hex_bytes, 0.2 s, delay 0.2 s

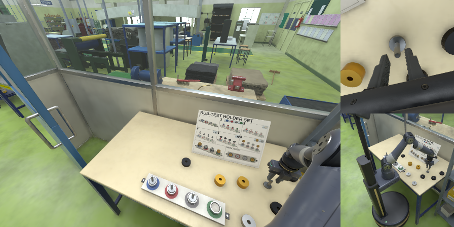R 543 679 319, -1 100 -1, 93 0 -38, 28. Base. Camera 753, 0 61 79, 100 0 0

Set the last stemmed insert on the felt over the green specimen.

7FC8098B9800800800BE0800800800
